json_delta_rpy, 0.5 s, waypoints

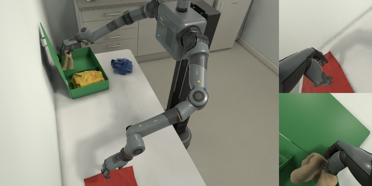R 689 -479 152, 42 3 -90, 90 6 43, 7, tips 16 38 121, 25 62 124, 6 62 124, -14 58 122. L 613 496 91, 0 0 -100, -100 5 0, 46, tips 17 -16 124, 26 -78 125, 6 -78 125, -15 -78 121. Base. Camera 724 977 1106, -30 -65 -70, -93 38 5

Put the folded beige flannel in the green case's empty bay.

{"right": {"position": {"x": -15.2, "y": -0.8, "z": -29.4}, "rotation": {"roll": 0.0, "pitch": -0.7, "yaw": 0.0}, "grip": 0.00, "thumb": {"thumb_x": 2.7, "thumb_y": 10.4, "thumb_z": -3.7}, "index": {"index_x": -1.0, "index_y": -8.6, "index_z": -2.9}, "middle": {"middle_x": 0.0, "middle_y": -4.8, "middle_z": -2.0}, "ring": {"ring_x": -0.2, "ring_y": -0.1, "ring_z": -0.7}}, "left": {"position": {"x": 0.0, "y": 0.1, "z": 0.0}, "thumb": {"thumb_x": 0.2, "thumb_y": -0.4, "thumb_z": 0.0}, "index": {"index_x": -0.2, "index_y": 0.6, "index_z": 0.0}, "middle": {"middle_x": 0.0, "middle_y": -0.1, "middle_z": 0.0}, "ring": {"ring_x": 0.1, "ring_y": -0.2, "ring_z": 0.0}}}
